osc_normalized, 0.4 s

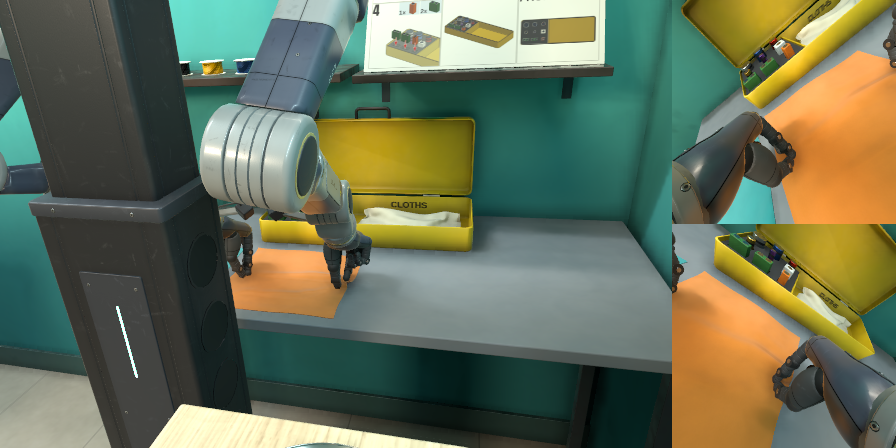R 237 -132 13, 2 7 -100, 100 -4 2, 4, tips 15 34 122, 22 43 123, 6 63 123, -10 40 61, -21 40 55. L 245 73 13, 2 -7 -100, -100 4 -2, 2, tips 15 -36 122, 23 -44 123, 6 -62 123, -10 -40 61, -21 -40 55. Base. Camera -551 -370 480, 88 27 -39, 26 -96 -6

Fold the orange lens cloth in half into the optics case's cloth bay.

[-0.006, 0.004, -0.012, 0.000, 0.000, 0.000, 1.00, -0.001, 0.018, -0.001, 0.000, 0.000, 0.000, 0.000, -0.019, -0.001, 0.001, 0.006, -0.019, -0.003, 0.000, -0.016, -0.005, 0.000, -0.012, 0.000, 0.000, 0.000, 1.00, -0.002, -0.024, -0.003, 0.000, 0.000, 0.000, 0.000, 0.027, -0.001, 0.001, -0.005, -0.018, -0.005, -0.002, -0.017, 0.000, 0.000, 0.000]
